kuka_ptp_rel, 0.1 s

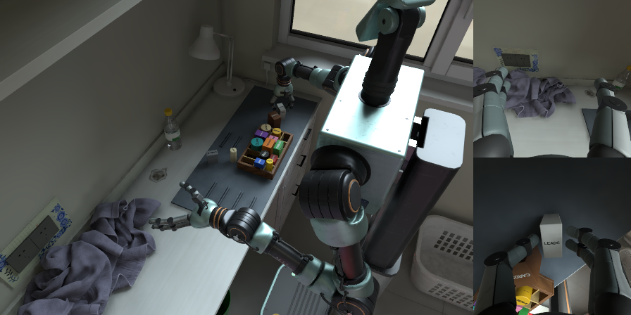R joints 22 40 44 38 -75 110, 444 -604 63, 0 0 -100, -75 -66 0, 40, tips 0 -29 145, 12 28 147, -12 28 147. L joints -29 6 138 -3 -30 98, 482 246 354, 98 0 -19, 0 -100 0, 126, tips 0 75 145, 12 -74 147, -12 -74 147. Torso joints 850. Base. Camera 48 699 1210, 29 -60 -74, -90 -43 -1

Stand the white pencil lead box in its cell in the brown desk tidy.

R: PTP_REL {A1 0.11, A2 0.03, A3 -0.13, A4 0.00, A5 -0.01, A6 -0.09}
R: GRIP(31.2)
R: SET_thumb({thumb_x 0.0, thumb_y 1.4, thumb_z 0.0})
R: SET_index({index_x 0.0, index_y -1.4, index_z 0.0})
R: SET_middle({middle_x 0.0, middle_y -1.4, middle_z 0.0})
